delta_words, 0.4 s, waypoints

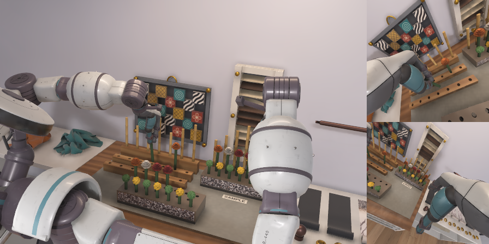R 274 490 996, 0 100 0, 36 0 93, 119, tips 21 -14 152, 30 130 154, 6 130 155. L -99 652 1409, 0 100 -1, -32 -1 -95, 0, tips 22 -47 152, 33 -62 154, 8 -69 154. Base. Camera 860, 2 38 93, 100 -5 0

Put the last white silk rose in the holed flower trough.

R right 0 tipaway 0 L right 69 near 78 cw 2t499495499i500501500m500503499 B500500500
